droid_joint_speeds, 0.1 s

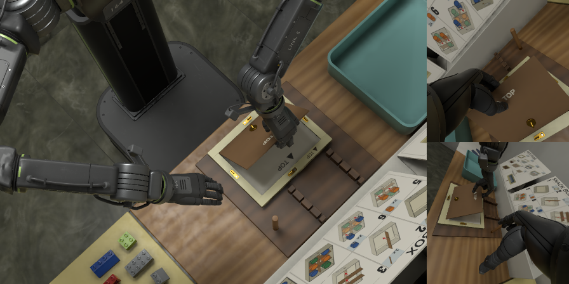R joints 102 62 -118 109 101 -36 -17, 498 -209 218, 0 0 -100, 57 82 0, 81, tips 13 -10 103, 18 89 104, 3 90 105, -11 90 102, -24 88 86. L joints 93 17 -120 96 65 -60 91, 499 21 126, -26 2 -96, -96 0 26, 22, tips 13 -22 105, 20 -57 105, 5 -57 105, -8 -34 50, -18 -34 44. Torso joints 766. Base. Camera 860 -317 1457, -31 16 -94, 68 73 -10

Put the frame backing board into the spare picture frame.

[0.00, 0.00, 0.00, 0.00, 0.00, 0.00, 0.00, 0.00, 0.000, 0.000, 0.000, 0.000, 0.000, 0.000, 0.000, 0.000, 0.000, 0.000, 0.000, 0.000, 0.000, 0.000, 0.000, -0.16, -0.06, -0.02, -0.27, -0.04, 0.12, -0.12, 0.45, 0.000, 0.000, 0.000, 0.000, -0.011, 0.004, 0.000, -0.012, 0.004, 0.000, 0.000, 0.000, 0.000, 0.000, 0.000, 0.000, 0.000, 0.000, 0.00]
